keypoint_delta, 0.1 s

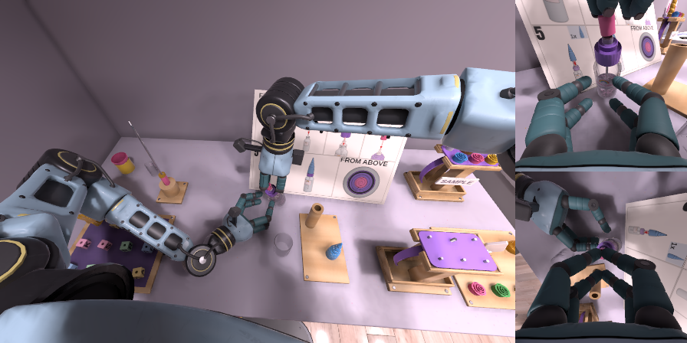R 40 412 284, 0 100 -1, 23 0 97, 0, tips 18 -6 129, 19 8 129, -19 7 130, -19 -4 130. L 17 511 283, 68 14 72, 73 0 -68, 27, tips 18 23 131, 19 -20 131, -19 -21 131, -19 20 131. Base. Head 17 52. Camera 558, 0 79 62, 100 0 0

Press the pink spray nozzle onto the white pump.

R500500500t500505498i500491496m500487494r500513493 L500500500497500503503500497t500498500i500500501m500500500r500500500 B500500500
